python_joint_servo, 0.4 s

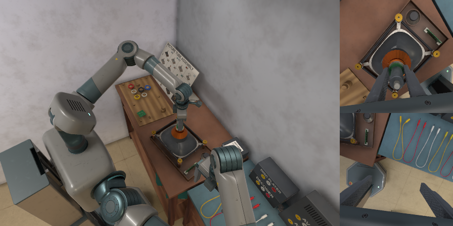R joints 123 76 -80 129 -55 115 -118, 348 -400 379, 0 0 -100, 0 -100 0, 128. L joints 111 15 -108 101 108 -75 40, 559 -1 202, 0 0 -100, -64 -77 0, 38. Torso joints 634. Base. Camera 54 -508 1144, 42 50 -76, 78 -63 2
right.servo_j([2.143, 1.324, -1.400, 2.252, -0.961, 2.015, -2.058])
right.gripper.move(0.128)
left.servo_j([1.940, 0.256, -1.889, 1.755, 1.890, -1.301, 0.705])
left.gripper.move(0.038)
torso.move(0.634)
base.move(0.000, 0.000, 0.000)

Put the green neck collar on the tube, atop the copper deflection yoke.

left.servo_j([1.937, 0.255, -1.890, 1.753, 1.887, -1.300, 0.705])
left.gripper.move(0.048)
